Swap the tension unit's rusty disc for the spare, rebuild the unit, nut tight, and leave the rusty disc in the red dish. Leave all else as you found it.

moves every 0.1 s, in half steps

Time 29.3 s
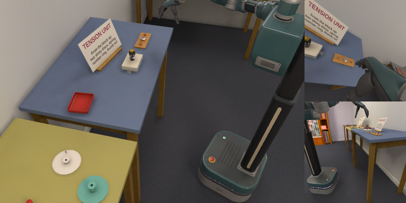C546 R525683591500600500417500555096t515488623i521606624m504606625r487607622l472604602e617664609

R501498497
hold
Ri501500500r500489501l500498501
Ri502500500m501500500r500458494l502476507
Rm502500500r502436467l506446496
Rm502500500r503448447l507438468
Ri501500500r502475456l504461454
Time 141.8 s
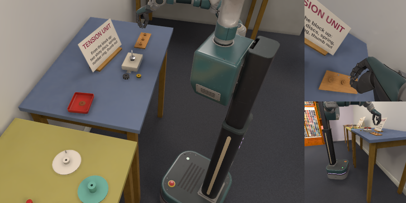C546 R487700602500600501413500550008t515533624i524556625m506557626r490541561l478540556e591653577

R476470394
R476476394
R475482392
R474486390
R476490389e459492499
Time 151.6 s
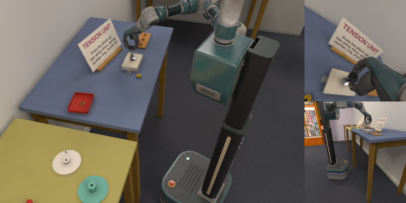C546 R474700547500600500413500550028t515526624i524569625m506569625r490543556l478542551e569653575

R502506495
R502510495
R503512497
R501522497
R501530497
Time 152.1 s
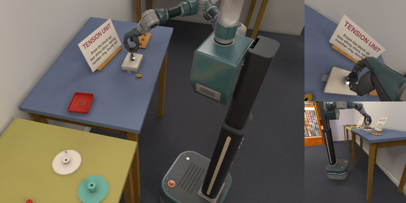C546 R475703546500600500413500550028t515526624i524569625m506569625r490543556l478542551e569654575

R501530497
R501520497
R501510497
hold
hold
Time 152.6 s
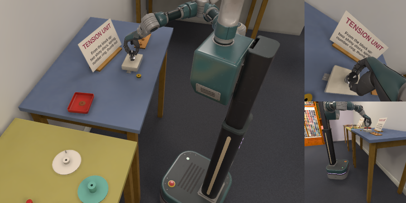C546 R475708546500600500413500550028t515526624i524569625m506569625r490543556l478542551e569657575

R501500497500502500500t501506499i500496499
R499500498500504500500t500502500i500499500m500499500
R499500496500504500500t500499500i500501500m500501500
R500498496t500499500i500502500m500502500
R501498497500502500500t500498500i500502500m500502500
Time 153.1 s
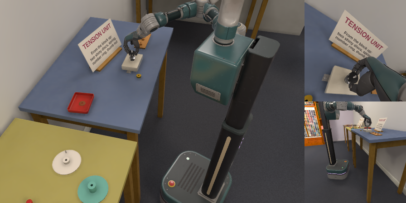C546 R475708546500600500415500552031t515524624i524571625m506570625r490543556l478542551e569657575

R501494497t500498500i500503500m500503500
R501480497t500498500e501484502
R502460493t500497500r500500503l500500502
R504444483r500498506l501498505
R510438466r500499504l501496505
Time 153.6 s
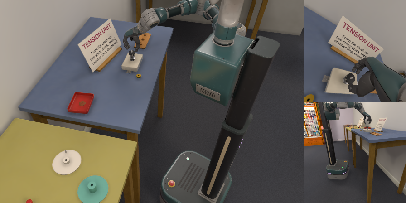C546 R475699545499600500415500553037t515521624i524573625m506573625r490542560l478541554e569653575

R520460436502498499500r500497504l501498505
R528488412r500499504l500500503
R531520402r500498503l500500503
R530540407499498498500r500500502e464516490
R526560423r500500502
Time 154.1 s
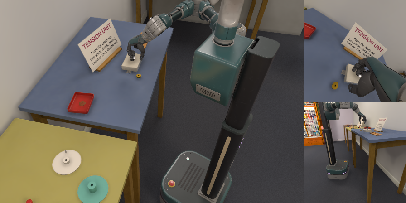C546 R482701524500600500414500551038t515520624i524573625m506573625r490540565l478539559e561653573

R519572443500498500500
R510576466
R506566483
R502548495
R501532497
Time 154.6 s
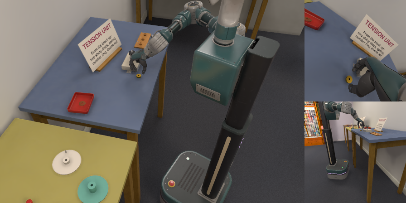C546 R484717518500600500414500551038t515520624i524573625m506573625r490540566l479539559e557663571

R501516497
hold
hold
R499512498
R499526498e504508500
R501530497e501508497
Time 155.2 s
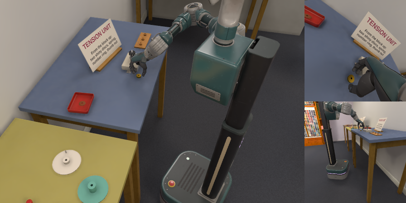C546 R484721518500600500414500551038t515520624i524573625m506573625r490540566l479539559e557665570

R501524497
R501514497
hold
hold
Rt500503500i500497500m500498500
Rt500508500i500492500m500492500
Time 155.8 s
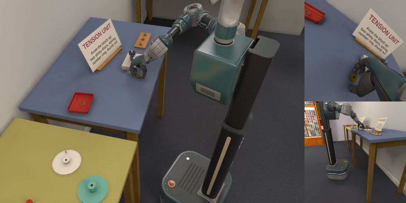C546 R484725518500600500414500551035t515522624i524572625m506572625r490540566l479539559e557666570

Rt500512500i500488500m500488500
Rt501504500i499498500m500499500
Ri499498500m500499500
Rt500501500i499498500m500499500
Rt500506499i500494499m500494499r500500499
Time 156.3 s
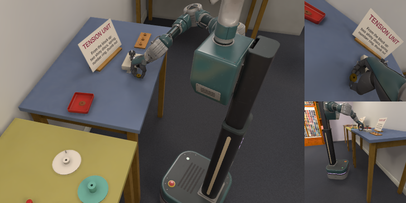C546 R484725518500600500414500551023t515528624i523565626m506566625r490540566l479539559e557666570

Rt500511497i500493498m500493498r500500497l501500497
R501498497t501506498i500496499m500497499
R501484497500498500500t501507498r500500497
R501468497t501507498i499496499m500497499r500500497l501500497
R499456496t501508498i499495499
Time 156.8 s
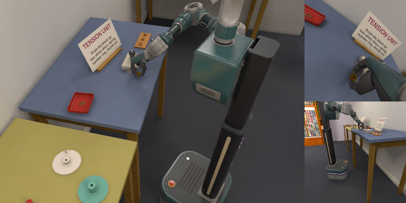C546 R484722518500600500413500550019t515529624i524563626m506563625r491540562l479539556e558665570

R499454498r500500497
R499450498m500496499r499500497l500500498
R499442503t501508498
R494430517i499494498r500501498l500501498e510454509
R488422535t501509498r500501498
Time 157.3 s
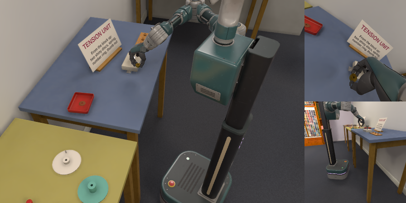C546 R484708519500600500413500550018t515529624i524563626m506563625r490540558l479539553e558657572

R479428557l500501499
R475444574r500501499l500501499
R471466584
R471482584t502510497r500502499l500501499
R475502572t502511497m500496498
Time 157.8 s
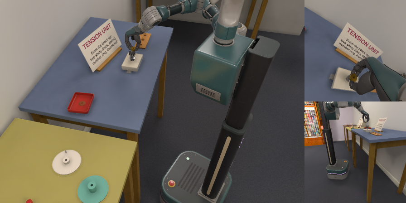C546 R477695539500600500413500550018t515529624i524563625m506562625r490541557l479541551e567651575

R481514555i499494498
R490522530r499501499
R497522510e510504503
R501514497
R500504496
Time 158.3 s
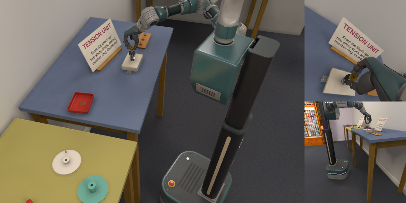C546 R475700547500600500413500550018t516530624i524563625m507562625r490543556l478541551e569652575

hold
hold
R501502497
R502504499
R502508499
R501510497
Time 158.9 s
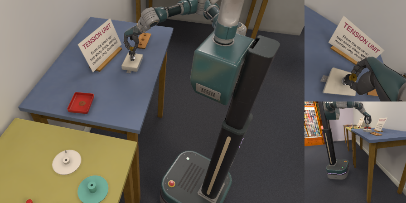C546 R475701547500600500413500550018t516530624i524563625m507562625r490543556l478541551e569653575

R500514496
R499514496
R499508498
R501502497
hold
hold
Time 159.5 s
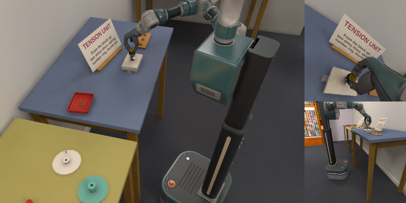C546 R475704547500600500413500550018t516529624i524563625m507562625r490543556l478541551e569654575

R500500496499546498500
R500502496499592498500
R498502494502614499500e401510466
R499500496502608499500
R500500496502572499500
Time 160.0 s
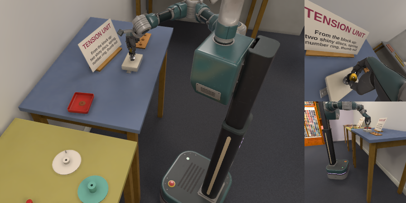C546 R474704546500600499465500594018t515529624i524563625m507562625r490543556l478541551e553656570

hold
hold
hold
R499500496500502500500t501505499i499497499m500498499e498488501
Rt499500500i500499500m500500501e496482500
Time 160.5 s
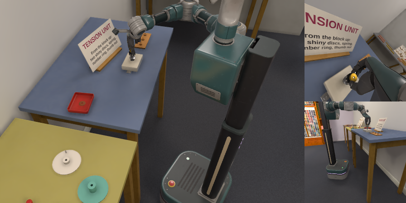C546 R475704546500600500478500597018t515530624i524563625m507562625r490543556l478541551e549656568

R499500496500504500500t500499500i500501500m500501500
R497500499t500499500i500502500m500502500e495488498
R484500508500496500500t500498500i500503500m500502500e495486498
R469498521502490499500t501497500i500503500m500503500
R470498527500488500500t502498500i500503500m500504500
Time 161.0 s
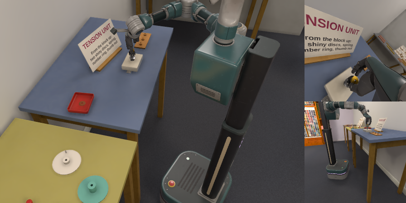C546 R471704548500600500476500597028t513522625i524566625m507565625r490543556l478541551e548653568

R479498528500490500500t502501499i500502500m500503500
R496498527501492502500t501503499
R510498526501494502500t499504499
R525498520501492502500t498505499
R535498512502492499500t495504499
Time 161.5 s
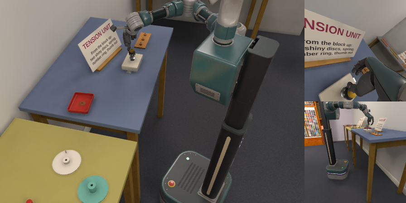C546 R469704554499600500470500595030t520523624i524568625m507568625r490543556l478541551e552652570

R539500500502492499500t492501500
R533500485499492498500t492496501
R520502473499490498500t494494501
R505500470500492500500t497494501
R488500470500492500500t501498501i500501500m500501500r500499502l500499502e488494496
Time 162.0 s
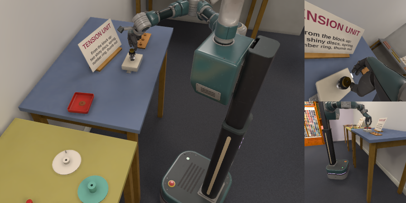C546 R476704552500600500463500593028t511525623i524568625m507568625r490543556l478541551e557653572

R478498472500492500500t503499501
R469498482500492500500t505500501i500501500
R464498490500492500500t508502500r500500502l501500501
R465500505501494502500t509505500
R474498517501494502500t507508499r500500501
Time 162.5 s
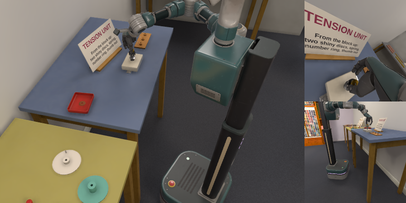C546 R469704549500600500456500590035t515519625i524569625m507569625r490542559l478541553e551652569

R492498524500494500500t503508499
R506498526500492500500t500503499r500499501l500500502
R519498521501492502500t497500500r500500502l500499502
R529500514501492502500t495498500r500500502
R534500504500492500500t493496501r500500502
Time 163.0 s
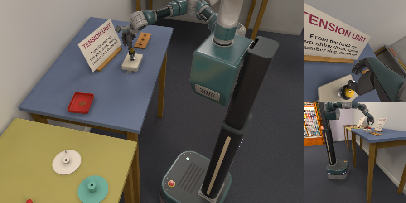C546 R470704555499600500451500587024t520530623i524569625m507569625r490542561l478540555e557652572

R533502491499492498500t493493501l500500501
R524502478500492500500t495492501
R512502470502492499500t497492501
R494500468502492499500t499495501
R481498469500492500500l501500500
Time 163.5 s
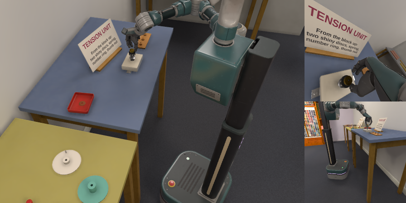C546 R475704551500600500445500583032t511522624i524569625m507569625r490541562l478540556e560653573

R473498474500492500500t502499500
R468498485500492500500t504501500
R467498498500492500500t506504500
R474498510501494502500t506507499
R486498520501494502500t504509499
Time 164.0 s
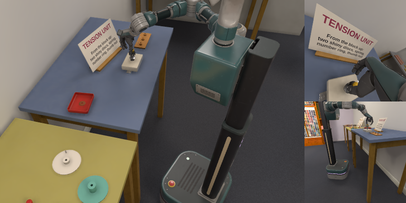C546 R467704548500600500439500579037t515517625i524569625m507569625r490541562l479540556e555653571

R500500528500492500500t502509499
R513498527500492500500t500508499
R525500525500492500500t496506499
R533500513500492500500t494502499
R537502501500492500500t493498500
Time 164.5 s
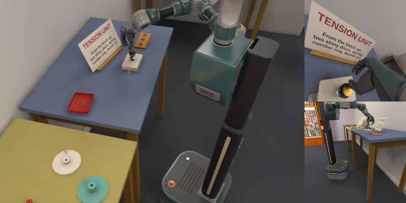C546 R469704554500600500434500575024t520531623i524569625m507569625r490541562l479540556e562653573

R528502483500492500500t494495501
R517500472500492500500t496493502
R500500468500492500500t498493501
R489500466500492500500
R477500468500492500500t503494501
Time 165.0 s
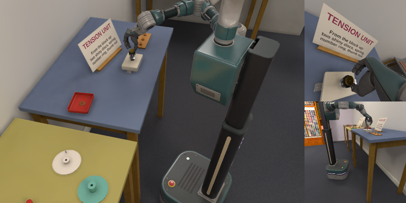C546 R473704550500600500429500570030t508524623i524569625m507569625r490541562l479540556e564654574

R469500476500492500500t506498501
R466498490500494500500t508502501
R470498505500494500500t508506500e488492496
R481498518501494502500t505508500
R495498526501492502500t503508499
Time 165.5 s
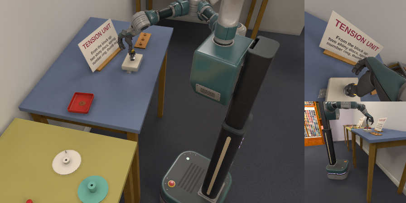C546 R466704548500600500424500565033t518521625i524569625m507569625r490541562l479540556e559653572

R511500528500492500500t500506499
R519500527500492500500t497504499
R528502517500492500500t493501500
R532502505500492500500t492497501
R530502488502492499500t493494501
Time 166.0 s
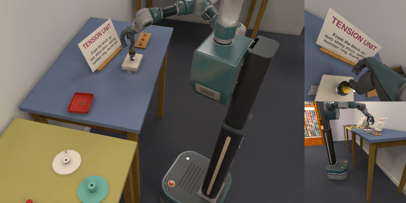C546 R470704554500600500420500560022t517532623i524569625m507569625r490541562l479540556e567653575

R524500473502492499500t495492501
R517500461500492500500t497491501
R514500454500492500500t500492501
R508500465t502493501
R502498484t503499500r500499501l500500501
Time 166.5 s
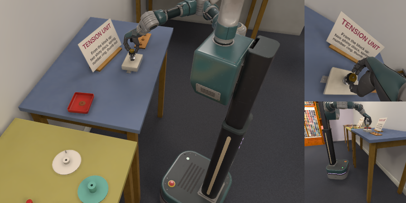C546 R475704546500600500416500555032t512522624i524569625m507569625r490541562l479540556e568654575

Rt503502500i500501500m500501500r500500502l500500502
Rr500499503
Rr500500502l500500502
Rr500500502
R490498495500494500500r500500501
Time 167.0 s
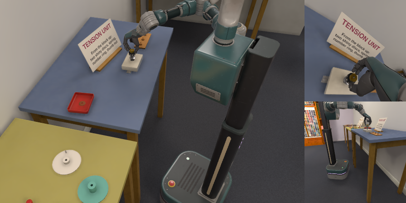C546 R475704546500600500416500555031t515524624i524570625m507570625r490541565l478540558e568654575

R471500492500484500500l501500501
R460500490500476500500
R462500491500472500500e486492497
R470498501500472500500e496492500
R481498512501472502500t500505499
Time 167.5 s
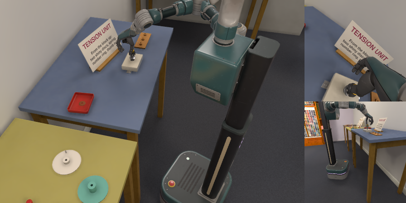C546 R466704545501600500406501535035t517520625i524570625m507570625r490540566l479540559e564653574

R491500521501472502500t499506499l500499500
R502500527500472500500t497505499
R511500528500472500500t494503500
R521502520500472500500t493498501
R527502509500472500500t494495501
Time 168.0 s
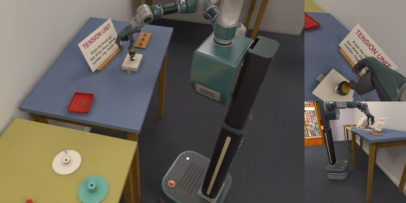C546 R467704551500600500401500511025t515530623i524570625m507570625r490540566l479539559e569653575

R528502494500472500500t496493501
R531500479500472500500t498493501
R536500471500472500500t501497500
R532500472498460501500t503498500
R518500485498440501500t503500500e509500501
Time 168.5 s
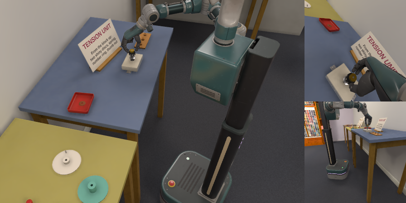C546 R474705547500600500401500486032t513523624i524570625m507570625r490540566l479539559e577654577

R503500497500422500500
R497500499500412500500
R499500498500406500500
R501498497499402503500
R501498497499398503500
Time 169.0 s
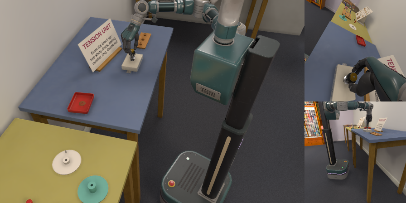C546 R475705547500600500438500421032t515523624i524570625m507570625r490540566l479539559e568658575

R500500496501396502500e412506472
R499500496501394502500
R499498496500394500500
R501498497502394499500e401488451
R501498497503396501500
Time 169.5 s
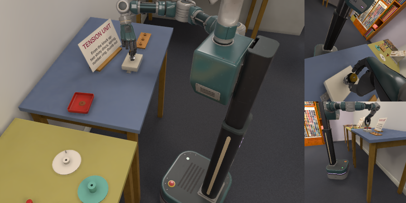C546 R475705547500600499526499403032t515523624i524570625m507570625r490540566l479539559e545658565

R501498497503396501500e420462450
R501498497503394501500
R500496500503394501500
R501500497502396499500
R500498500503398501500e465428464
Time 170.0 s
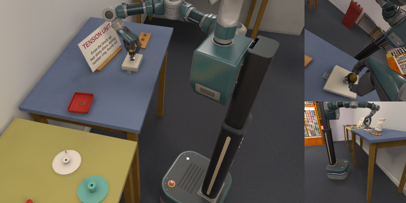C546 R474705547500600499596500471032t515523624i524570625m507570625r490540566l479539559e529647554

R501498497502428499500
R501498497502468499500
R502500499
hold
hold
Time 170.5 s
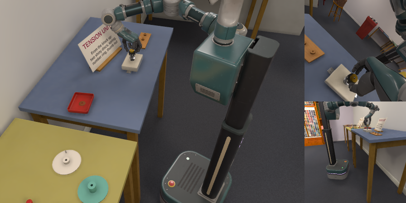C546 R474705547500600500600500494032t515523624i524570625m507570625r490540566l479539559e527642552

R514498503
R529500514
R537500518
R537500511t501503500e526490522
R532500494e515478511
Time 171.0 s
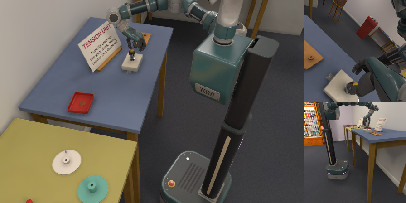C546 R481705550500600500600500494035t516520625i524570625m507570625r490540566l479539559e533640557

R526500479t500507499e514482508
R522498463t498506499e508492505
R520500453t495505499e506498504
R501500452t494501500e490498491
R475500463t497499500
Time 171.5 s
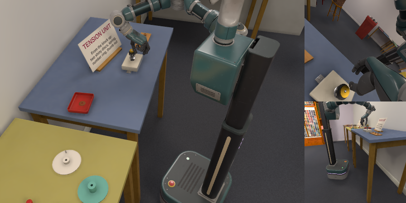C546 R485705543500600500600500494028t515527624i524570625m507570625r490540566l479539559e535637558

R456498481t500497500
R453500501
R463500521
R475498535
R488496528
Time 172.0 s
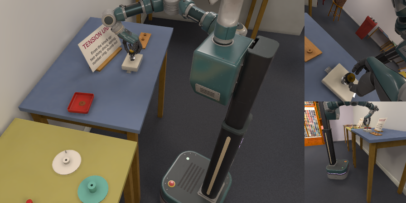C546 R475705546500600500600500494031t515524624i524570625m507570625r490540566l479539559e527640552

R495498510
R499500498
hold
Rt500501500i500499500m500499500
Rt500506500i500493500m500493500
Rt500503500i500497500m500498500
